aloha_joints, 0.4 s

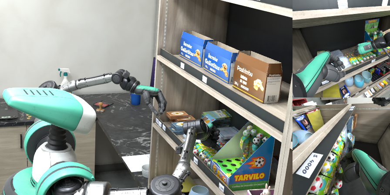R joints 101 30 -75 85 71 -52 -40, 647 -14 36, 79 -11 -61, 13 99 -1, 17, tips 15 24 125, 15 69 126, 6 44 74, -10 40 66, -21 39 60. L joints -9 109 43 113 117 -46 38, 472 196 124, 20 -56 -81, -95 10 -30, 5, tips 15 -37 125, 21 -57 125, 4 -57 125, -13 -57 122, -28 -60 109. Torso joints 299. Base. Camera -201 -1465 745, 33 89 -30, 94 -33 5
[-0.148, 1.900, 0.748, 1.969, 2.047, -0.796, 0.659, 0.05, 0.015, -0.037, 0.125, 0.021, -0.057, 0.125, 0.004, -0.057, 0.125, -0.013, -0.057, 0.122, -0.028, -0.060, 0.109, 1.759, 0.518, -1.305, 1.483, 1.246, -0.914, -0.705, 0.18, 0.015, 0.024, 0.125, 0.015, 0.069, 0.126, 0.006, 0.044, 0.074, -0.010, 0.040, 0.066, -0.021, 0.039, 0.060, 0.299, 0.000, 0.000, 0.000]

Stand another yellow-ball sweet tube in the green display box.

[-0.148, 1.900, 0.748, 1.969, 2.047, -0.796, 0.659, 0.06, 0.015, -0.037, 0.124, 0.021, -0.057, 0.125, 0.004, -0.057, 0.125, -0.013, -0.057, 0.122, -0.028, -0.059, 0.109, 1.757, 0.521, -1.306, 1.487, 1.244, -0.912, -0.705, 0.13, 0.015, 0.030, 0.125, 0.015, 0.062, 0.126, 0.006, 0.044, 0.074, -0.010, 0.040, 0.066, -0.021, 0.039, 0.060, 0.299, 0.000, 0.000, 0.000]
